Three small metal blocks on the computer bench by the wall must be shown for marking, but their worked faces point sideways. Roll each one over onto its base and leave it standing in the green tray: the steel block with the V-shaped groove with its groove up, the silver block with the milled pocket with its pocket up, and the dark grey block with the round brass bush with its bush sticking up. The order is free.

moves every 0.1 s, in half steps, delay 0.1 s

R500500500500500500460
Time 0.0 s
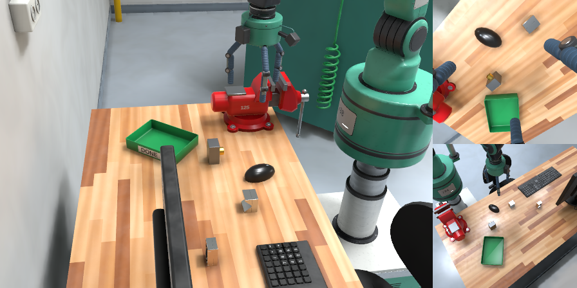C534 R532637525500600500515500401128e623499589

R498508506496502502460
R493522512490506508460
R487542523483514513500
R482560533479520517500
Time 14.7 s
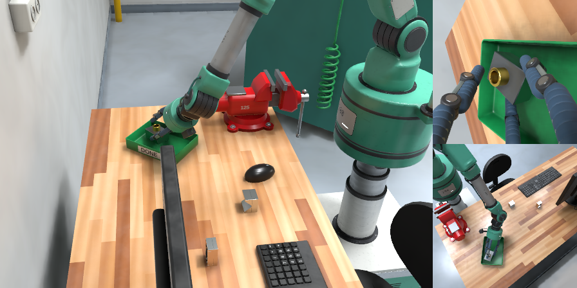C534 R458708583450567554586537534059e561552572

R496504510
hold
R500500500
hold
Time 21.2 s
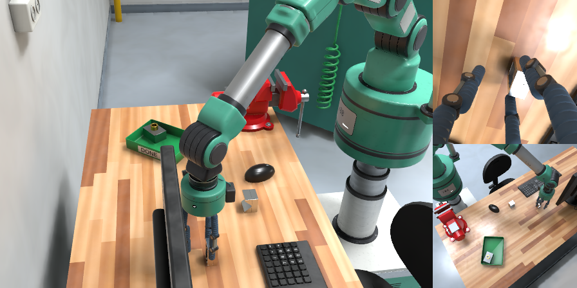C534 R499705449500600499536501593048e574563527

R502500500500500500490
R500500500500500500490
R500500500500500500490
hold
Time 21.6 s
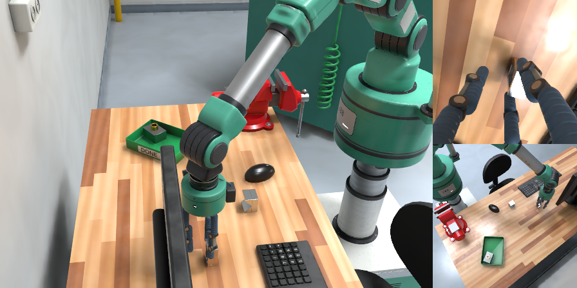C534 R500705448500600499536501593047e574563527

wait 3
R500502502
hold
hold
R500488500
R498472506502502502500
R489456532505504512500
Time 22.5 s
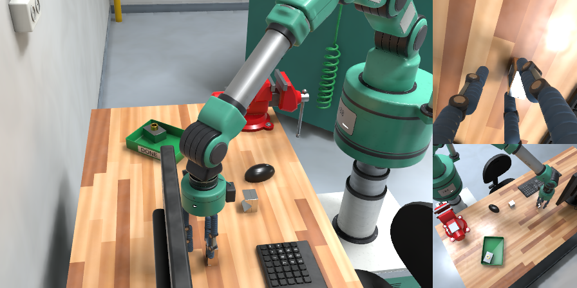C534 R500704449500600499536501593047e575561528

R477452561509508524500
R470460583511510531500
R466472595513510533500
R463482600511508533500
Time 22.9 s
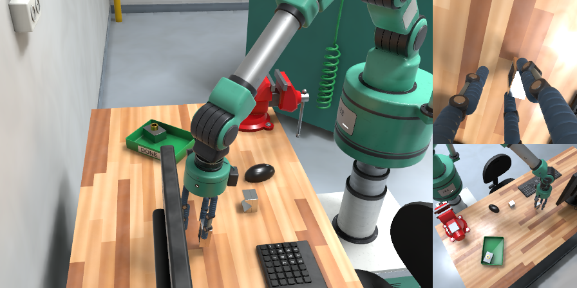C534 R494695462482598505541503591047e581549535

R465484603511508531500
R465484603509508528500
R463488602507506528500
R465488605503506526500
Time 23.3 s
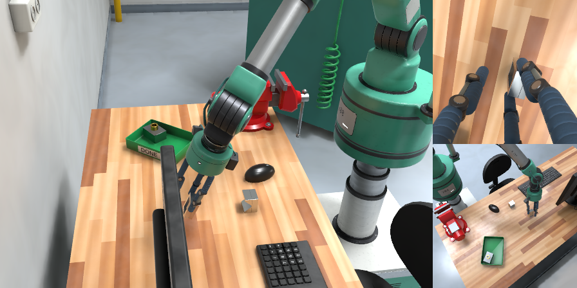C534 R486693484462592512545507589047e584540544

R465488603503506522500
R465490603501506520500
R465490603501506520500
R467488605501508520500
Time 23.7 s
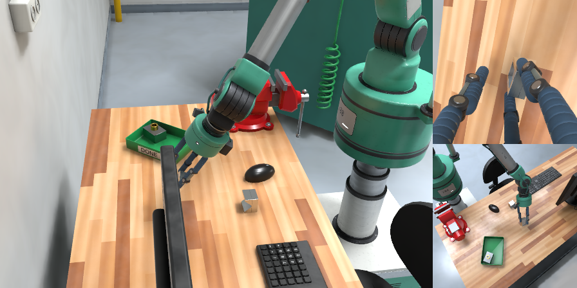C534 R478691506448584514546515587047e585536554

R465490603499508518500
R467492603499506516500
R467490605499506516500
R467490603499508518500
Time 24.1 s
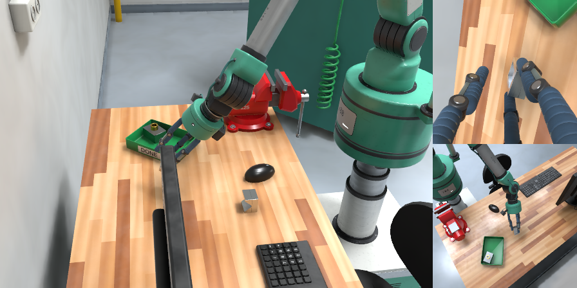C534 R471689527439578515548521585047e585534565

R467490605497508518500
R467492603497508518500
R467492603497508518500e498508548
R467494601497508520500
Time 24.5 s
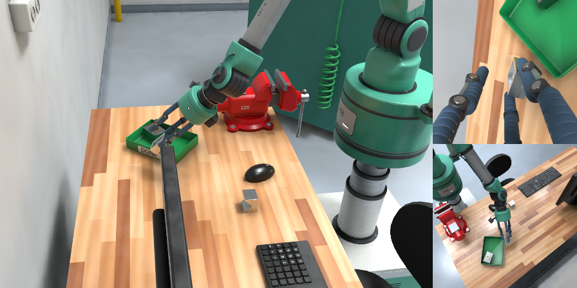C534 R464687549430570517549530582047e585536576

R470496595495506520500
R479500573495504518500
R488504545497502512500
R493502522500502506500
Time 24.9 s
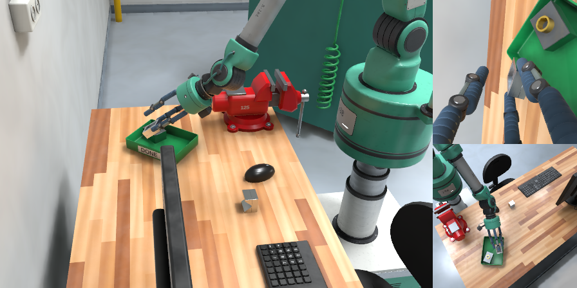C534 R458687566423561517548539579047e586540584

hold
hold
hold
R496516500498500500500
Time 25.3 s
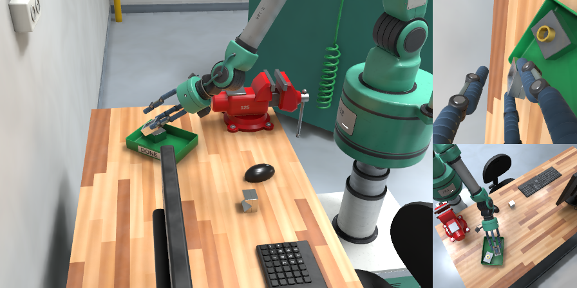C534 R457687568422560517548539579047e585540585

R494534500
R492548500
R496550500
R496546500
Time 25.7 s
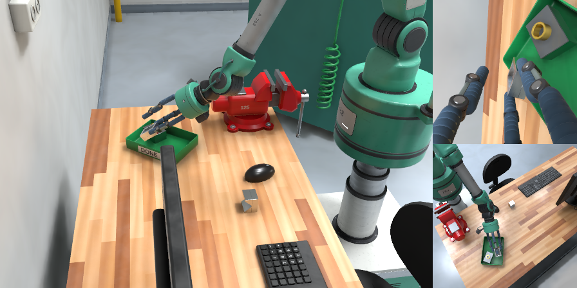C534 R456695568422561517548540578047e581547583

R496536502
R498524502
R500514500
R506510498
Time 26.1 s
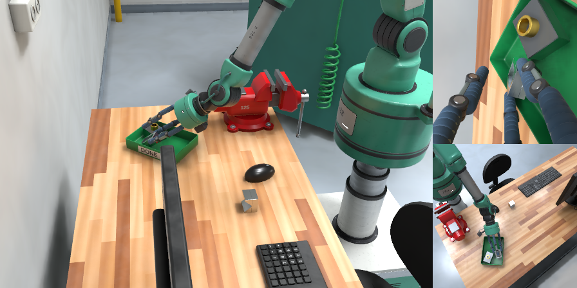C534 R455703568422561517548540578047e578552582

R512512499
R516516497
R514516497
R512516497
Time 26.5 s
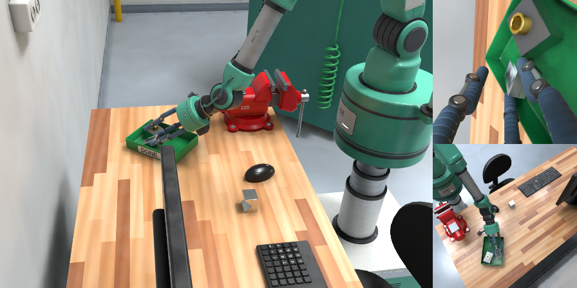C534 R457705567422560517547540578047e579553581

R512518499
R510518498
R508518498
R506516498
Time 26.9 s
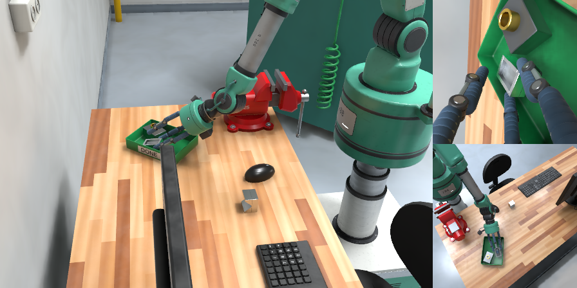C534 R459708567422560517547540578047e579555581

R504512498
R502506500
hold
hold
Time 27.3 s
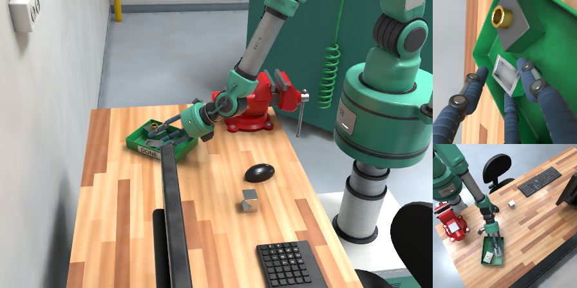C534 R460709567422560517548540578047e578555580

R500502500498500498510
R500502500498500498507
hold
hold
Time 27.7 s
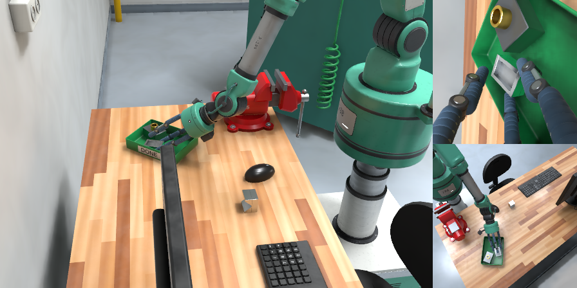C534 R460709567422560516548540578048e578555581

hold
hold
hold
hold
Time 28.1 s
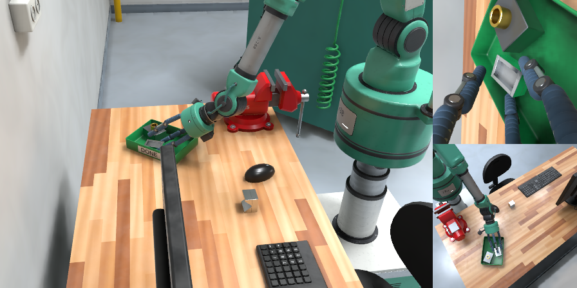C534 R460710567422561516548540578054e578555581

R500484500
R500466500
R502446498502500498500
R506440494502500496500
R523450481507500488500
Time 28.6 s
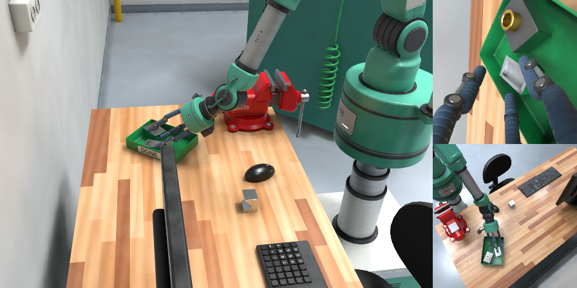C534 R460701566423561516548539578054e582548582

R542470466511500478500
R550486452511498474500
R557494445509498472500
R561500443509496472500
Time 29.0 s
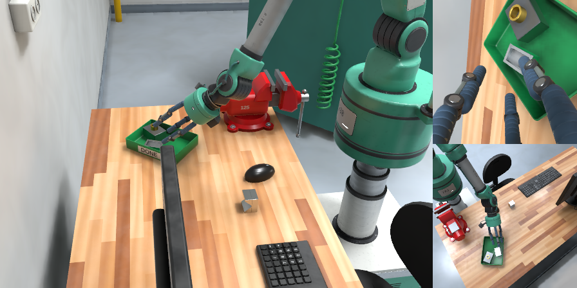C534 R470696559432570520552527581054e584537576

R561502439509496472500
R561504437507496470500
R561504431507496468500
R561506431505496468500
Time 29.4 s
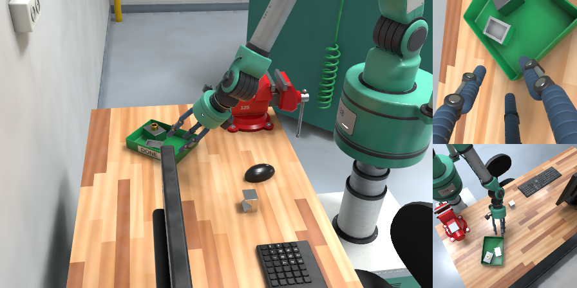C534 R483695546446581523553511584054e585531567

R561504431506496466500
R561504431504496462500
R559506427502498460500
R559506427498498458500
